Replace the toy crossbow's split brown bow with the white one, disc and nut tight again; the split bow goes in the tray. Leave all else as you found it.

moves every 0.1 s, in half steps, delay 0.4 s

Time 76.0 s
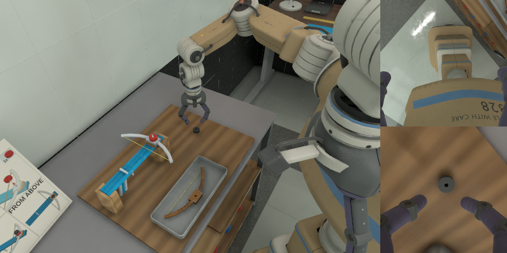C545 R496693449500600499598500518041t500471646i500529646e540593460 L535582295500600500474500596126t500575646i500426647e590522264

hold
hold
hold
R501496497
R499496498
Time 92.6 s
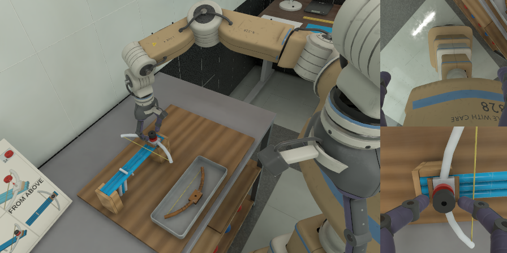C545 R458672416500600500452500412034t500474646i500525647e508581427 L534582294500600500474500596126t500575646i500426647e589521263

R504496498501390502500e498502495
R504496498500388500500
R504496498500390500500e496502491
R503496497500390500500e497504497
R504498498500390500500
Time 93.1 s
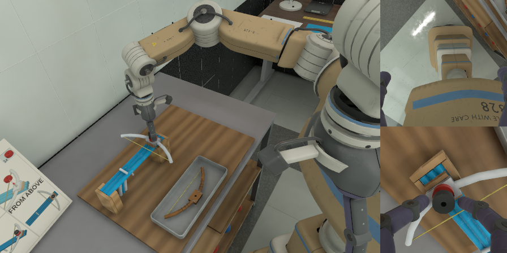C545 R458672416500600500549500413034t500474646i500525647e508581427 L534582295500600500474500596126t500575646i500426647e589521263

R502496499500390500500e497504497
R504496498501388502500
R504496498501388502500e498504496
R504496498500390500500
R504496498500390500500e497502493
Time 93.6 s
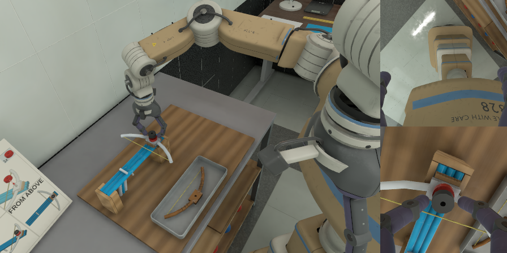C545 R458672416501600500600499496034t500474646i500525647e507581427 L534582295500600500474500596126t500575646i500426647e589521263

R504496498500388500500e498502496
R504496498500396500500t500505500i500495500e498510501
R504496498500434500500
R504498498t500505500i500495500
R504500498500496500500i500496499
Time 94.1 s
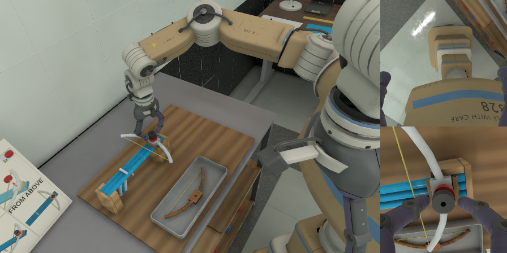C545 R458672416500600500556500583034t500474646i500525647e508581427 L534582294500600500474500596126t500575646i500426647e589521264

R504500498500508500500t500509497i500486495
R504500498500546500500t500516493i500475489
R504498498500586500500t500520491i500470486
R504496498500608500500
R504496500500612500500t500520491
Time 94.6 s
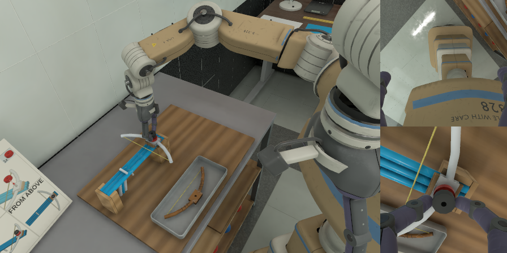C545 R458672416500600500520500598024t500479646i500520646e507582427 L534582294500600500474500596126t500575646i500426647e589521264

R504496498500612500500e497508499
R504496498500612500500
R504496498502614499500e495502494
R504498498502612499500
R503496497500610500500e497500497
